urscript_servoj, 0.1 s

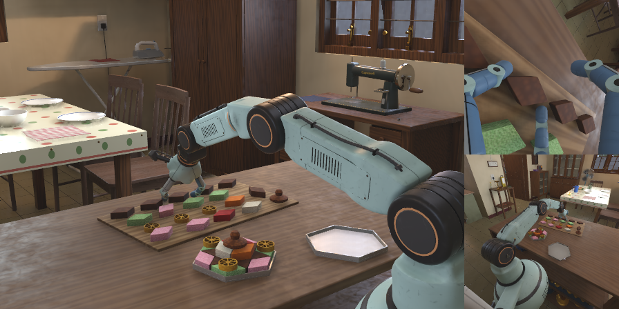R joints 107 73 42 0 28 76, -334 -811 41, -33 -58 -75, -94 11 33, 80, tips 0 -48 147, 42 24 146, -42 24 147. Torso joints 154. Base. Camera 846 243 551, -78 -57 -25, -59 81 -1
servoj([1.8757, 1.2689, 0.7289, 0.0024, 0.4962, 1.3345])
rq_move(111)
set_thumb([0.000, -0.048, 0.147])
set_index([0.042, 0.024, 0.146])
set_middle([-0.042, 0.024, 0.147])
set_torso([0.154])
set_base([0.000, 0.000, 0.0000])

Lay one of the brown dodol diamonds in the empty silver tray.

servoj([1.8760, 1.2689, 0.7284, 0.0029, 0.4971, 1.3342])
rq_move(149)
set_thumb([0.000, -0.036, 0.147])
set_index([0.031, 0.018, 0.146])
set_middle([-0.032, 0.018, 0.147])
set_base([0.000, 0.000, -0.0001])
